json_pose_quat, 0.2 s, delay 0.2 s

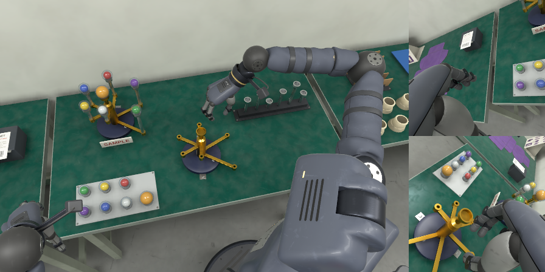R 491 -184 227, 0 0 -100, 40 92 0, 33, tips 15 25 124, 24 73 125, 6 72 125, -10 40 65, -21 39 59. L 474 381 311, 0 0 -100, -100 0 0, 96, tips 15 12 123, 21 -106 124, 4 -106 125, -13 -107 122, -28 -104 102. Base. Camera 98 242 1008, 39 -36 -85, -67 -74 1
{"right": {"position": [0.491, -0.184, 0.227], "rotation": [0.002, 0.206, 0.979, 0.000], "gripper": 0.033, "thumb": [0.015, 0.025, 0.124], "index": [0.024, 0.073, 0.125], "middle": [0.006, 0.072, 0.125], "ring": [-0.010, 0.040, 0.065], "little": [-0.021, 0.039, 0.059]}, "left": {"position": [0.474, 0.381, 0.311], "rotation": [0.001, 0.707, -0.707, 0.000], "gripper": 0.096, "thumb": [0.015, 0.012, 0.123], "index": [0.021, -0.106, 0.124], "middle": [0.004, -0.106, 0.125], "ring": [-0.013, -0.107, 0.122], "little": [-0.028, -0.104, 0.102]}, "base": [0.000, 0.000, 0.000]}

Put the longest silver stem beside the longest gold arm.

{"right": {"position": [0.473, -0.297, 0.226], "rotation": [-0.001, 0.224, 0.975, -0.001], "gripper": 0.037, "thumb": [0.015, 0.020, 0.124], "index": [0.023, 0.072, 0.126], "ring": [-0.010, 0.040, 0.066], "little": [-0.021, 0.039, 0.060]}, "left": {"rotation": [0.000, 0.707, -0.707, 0.000]}}
